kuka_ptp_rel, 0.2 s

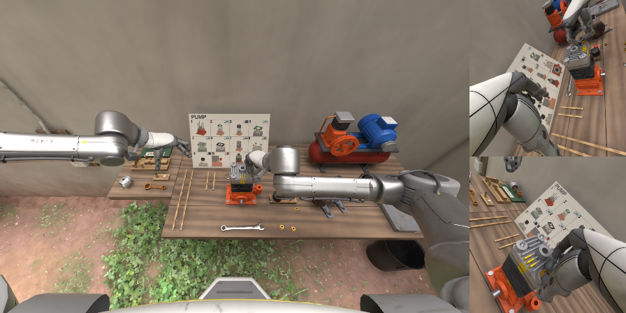R joints 45 47 -72 129 21 -71 68, 529 -69 218, 2 3 -100, 89 45 3, 1, tips 18 39 122, 20 64 123, 7 48 68, -11 45 61. L joints 69 80 -91 129 60 -30 26, 548 234 280, 0 0 -100, -62 79 0, 104, tips 9 10 133, 25 -111 135, 7 -113 136, -11 -113 132. Torso joints 845. Base. Head 0 49. Camera 133 0 781, 66 0 -75, 0 -100 0

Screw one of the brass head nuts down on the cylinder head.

R: PTP_REL {A1 -1.78, A2 -7.29, A3 1.53, A4 -1.09, A5 -4.39, A6 -18.22, A7 15.56}
R: GRIP(0.5)
R: SET_ring({ring_x -0.5, ring_y 1.0, ring_z -0.9})
L: PTP_REL {A1 -0.01, A2 -0.06, A3 -0.01, A4 -0.07, A5 0.00, A6 0.01, A7 -0.01}
L: GRIP(103.1)
